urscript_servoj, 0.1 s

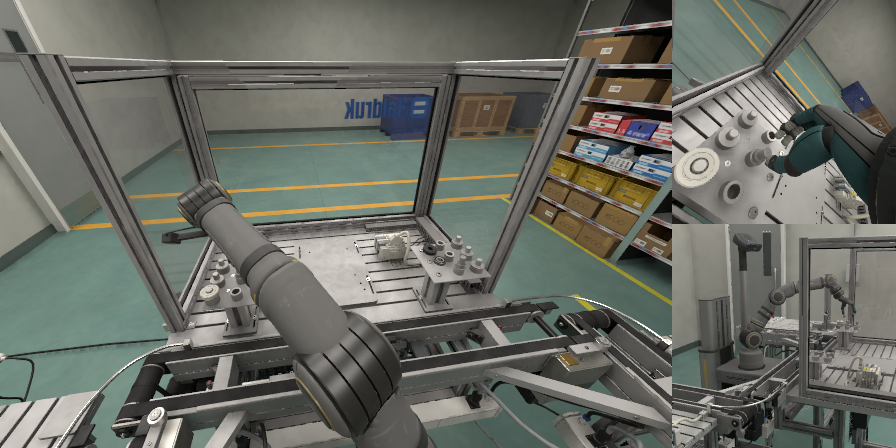R joints -50 29 -18 55 -13 68 38, 517 302 197, -1 0 -100, 100 -1 -1, 25, tips 13 21 104, 20 58 105, 6 58 105. Torso joints 476. Base. Camera 28 146 570, 84 -13 -53, -16 -99 0
servoj([-0.8752, 0.5022, -0.3223, 0.9538, -0.2287, 1.1898, 0.6699])
rq_move(177)
set_thumb([0.013, 0.021, 0.104])
set_index([0.020, 0.058, 0.105])
set_middle([0.006, 0.058, 0.105])
set_torso([0.476])
set_base([0.000, 0.000, 0.0000])

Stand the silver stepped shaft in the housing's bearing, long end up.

servoj([-0.8809, 0.4932, -0.3248, 0.9757, -0.2347, 1.1700, 0.6791])
rq_move(176)
set_index([0.021, 0.058, 0.105])
